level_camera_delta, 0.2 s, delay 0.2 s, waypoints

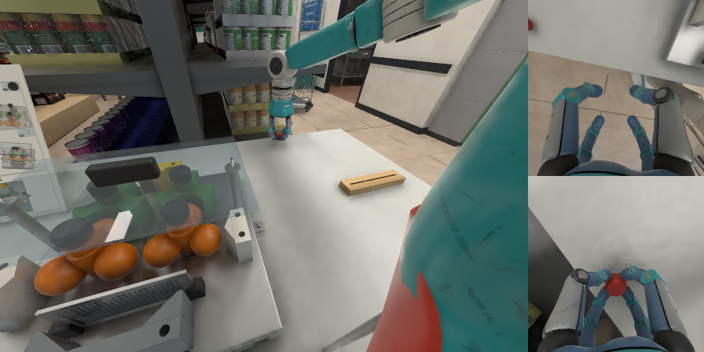R 54 272 581, 0 100 0, -80 0 -60, 22, tips 0 -18 122, 18 0 122, 0 18 123, -18 0 122. L -407 109 -144, 0 100 1, 29 -1 96, 54, tips 0 33 123, 33 0 123, 0 -34 123, -33 0 123. Base. Head -45 38. Camera 1125, 0 62 79, 100 0 0

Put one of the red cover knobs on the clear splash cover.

R500495500500500499485t500516491i477500486m500476486r522500487 L500500500500500500501t500500500i500500500m500500500r500500500 B500500500
